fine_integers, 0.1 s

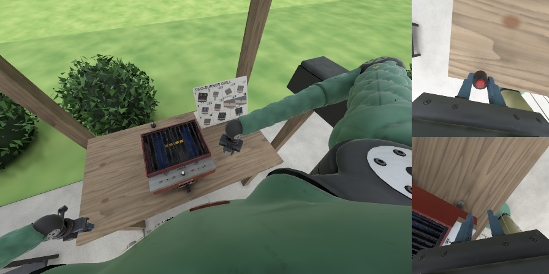R 420 -277 206, 0 0 -100, -71 -70 0, 32. L 348 524 65, 0 0 -100, 0 -100 0, 31. Base. Head -21 56. Camera 125 -24 892, 52 -21 -83, -36 -93 0
42023,-27730,20590,-28947,12161,-59,3217,34823,52410,6513,31367,-66,-31,3075,0,0,0,-3723,9692

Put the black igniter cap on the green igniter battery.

42049,-27774,20567,-28949,12163,-57,3217,34836,52359,6514,31378,-67,-9,29,-139,206,-59,-3706,9681
